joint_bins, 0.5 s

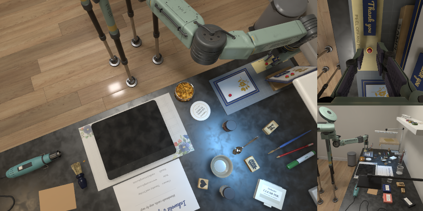R joints 17 101 -99 83 -79 82 -5, 761 240 38, 0 0 -100, 94 -34 0, 27. Torso joints 595. Base. Camera 710 -404 886, -18 16 -97, 70 72 -1

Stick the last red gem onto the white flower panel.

127 125 126 126 127 127 127 58 128 128 128 128
